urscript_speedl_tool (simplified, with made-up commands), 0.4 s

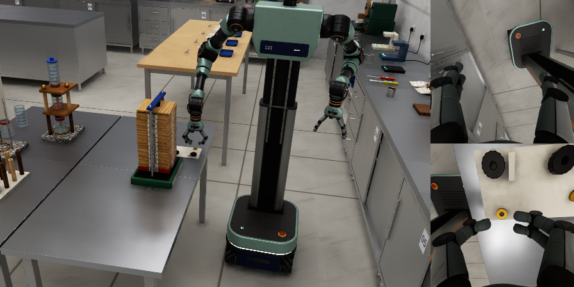R -65 1044 2038, 0 100 0, -99 0 15, 34, tips 0 -26 129, 12 25 130, -12 25 131. L 626 878 1906, 0 100 0, -89 0 46, 126, tips 0 75 145, 12 -74 147, -12 -74 147. Base. Camera 1085, 2 45 89, 100 -4 0

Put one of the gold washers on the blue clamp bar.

right: speedl(in_tool([0.000, -0.001, 0.055, 0.00, 0.00, 0.00]), a=5)
right: rq_move(185)
right: set_thumb([0.000, 0.000, 0.000])
right: set_index([0.000, 0.000, 0.000])
right: set_middle([0.000, 0.000, 0.000])
left: speedl(in_tool([0.000, 0.000, 0.000, 0.00, 0.00, 0.00]), a=5)
left: rq_move(0)
left: set_thumb([0.000, 0.000, 0.000])
left: set_index([0.000, 0.000, 0.000])
left: set_middle([0.000, 0.000, 0.000])
set_base([0.000, 0.000, 0.000])
